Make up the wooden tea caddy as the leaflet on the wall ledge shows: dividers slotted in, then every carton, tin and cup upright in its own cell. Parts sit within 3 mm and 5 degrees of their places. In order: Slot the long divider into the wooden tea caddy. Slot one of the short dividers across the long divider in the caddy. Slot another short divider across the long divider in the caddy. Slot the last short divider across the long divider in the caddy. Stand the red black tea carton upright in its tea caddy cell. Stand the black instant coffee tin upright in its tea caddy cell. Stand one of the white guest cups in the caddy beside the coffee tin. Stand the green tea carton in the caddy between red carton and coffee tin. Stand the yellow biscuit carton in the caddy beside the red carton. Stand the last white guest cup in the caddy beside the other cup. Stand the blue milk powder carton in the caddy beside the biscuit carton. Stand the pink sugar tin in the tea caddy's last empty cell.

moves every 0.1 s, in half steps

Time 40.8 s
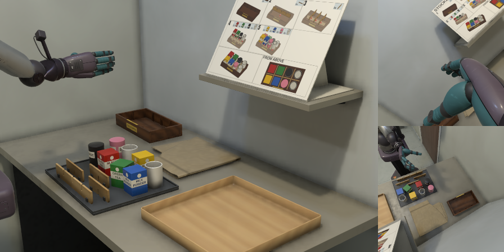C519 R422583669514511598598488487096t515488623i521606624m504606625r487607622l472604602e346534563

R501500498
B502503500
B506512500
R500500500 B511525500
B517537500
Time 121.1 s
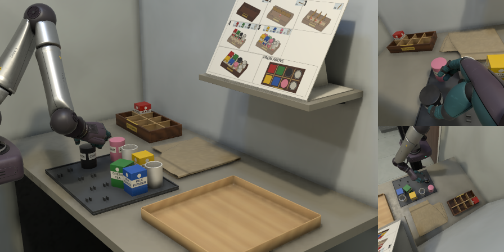C519 R413653670467567566589500545063t515508624i524586625m506586626r490540566l479540559e382554671

R482544536
R484544528
R487540520
R492528509
R495514504
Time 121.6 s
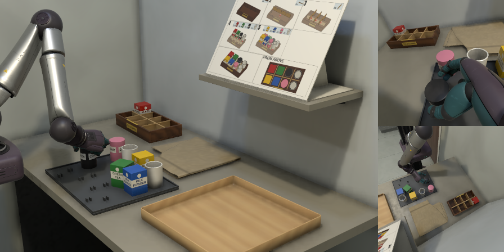C519 R411662676467567566589500545063t515508624i524586625m506586626r490540566l479540559e386559675

hold
hold
hold
R499500497t500510500i500495500m500495500
R499502497
Rt500504500i500495500m500495500
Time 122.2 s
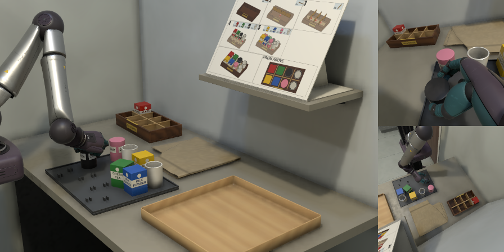C519 R410663676467567566589500545053t515514625i524582625m506582626r490540566l479540559e387560676

R499502497t500503500i500495500m500494500
Rt500498500i500495500m500499500
R498502499t500502500i500499500m500499499
Rt500507499i499499500m500498499r500500499l500500499
Rt501512499i499498500m500495499r500500497l500500497
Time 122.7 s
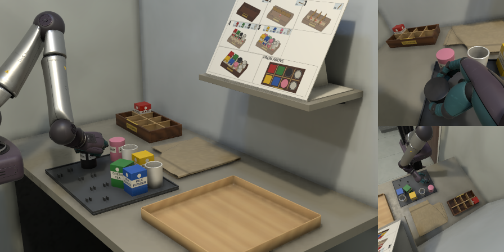C519 R410663676467567566589500545051t515514624i524579625m506580625r490540566l479540559e387561676

Rt501510499i499497500
Rt500510499i500495500m500494499r500500497l501500497
R501486498i500494499r500500497e487492501
R501462498l501501498e463470495
R505432508r500500497l500500498e424440485
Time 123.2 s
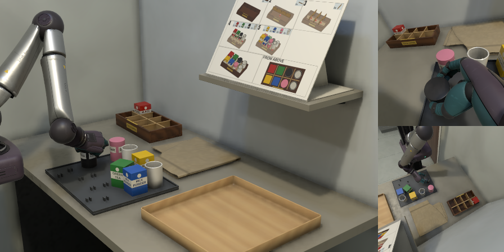C519 R411661676467567566590500545049t515515624i524579625m506580625r490540561l479540555e385559676

R509402520e383416468
R522392543i499496500r500501497l500500498
R537396569
R551416590
R561438608t501510499r499501499l500501499e433482500
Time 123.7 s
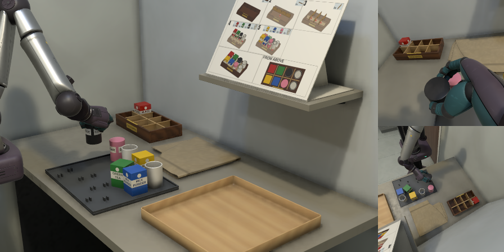C519 R416642686467567566589500545049t515515624i524579625m506580625r491541557l479540552e362544669

R567460617e465506528
R569478625
R569492625r500501499l500501499
R568502627501500498500
R569506625e520548565
